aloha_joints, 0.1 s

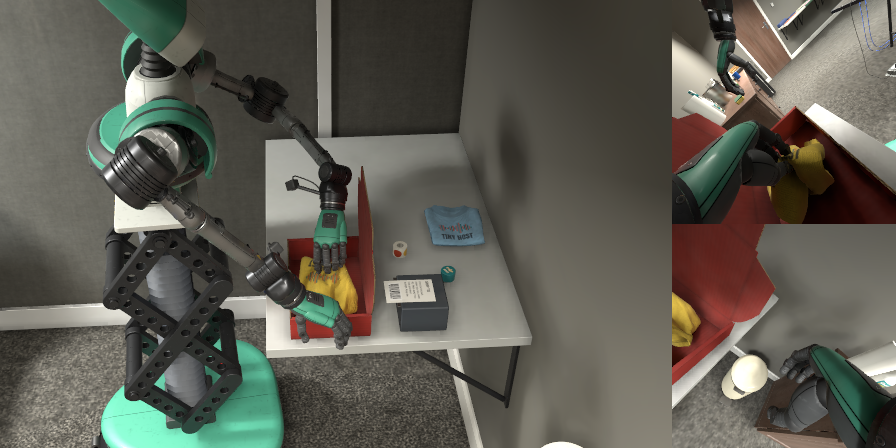R joints 22 123 -70 130 8 -11 98, 286 -458 159, 0 0 -100, 100 -10 0, 50, tips 15 14 125, 21 79 125, 4 79 125, -13 80 121, -28 82 109. L joints 58 11 -84 83 89 -51 -48, 340 -171 98, -3 -12 -99, 29 95 -13, 0, tips 15 -44 124, 24 -57 126, 3 -52 127, -13 -47 121, -27 -49 110. Torso joints 342. Base. Camera 87 -1654 1381, 15 78 -61, 98 -19 0
[1.021, 0.194, -1.475, 1.446, 1.549, -0.883, -0.844, 0.00, 0.015, -0.044, 0.124, 0.024, -0.057, 0.126, 0.003, -0.052, 0.127, -0.013, -0.047, 0.121, -0.027, -0.049, 0.110, 0.393, 2.152, -1.214, 2.266, 0.131, -0.198, 1.713, 0.52, 0.015, 0.014, 0.125, 0.021, 0.079, 0.125, 0.004, 0.079, 0.125, -0.013, 0.080, 0.121, -0.028, 0.082, 0.109, 0.342, 0.000, 0.000, 0.000]

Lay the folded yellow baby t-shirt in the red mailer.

[1.000, 0.236, -1.478, 1.474, 1.533, -0.849, -0.830, 0.00, 0.020, -0.083, 0.101, 0.019, -0.035, 0.116, 0.005, -0.038, 0.119, -0.012, -0.048, 0.121, -0.027, -0.049, 0.110, 0.393, 2.154, -1.214, 2.267, 0.131, -0.197, 1.713, 0.52, 0.015, 0.014, 0.125, 0.021, 0.079, 0.125, 0.005, 0.079, 0.125, -0.013, 0.080, 0.121, -0.028, 0.082, 0.110, 0.342, 0.000, 0.000, 0.000]
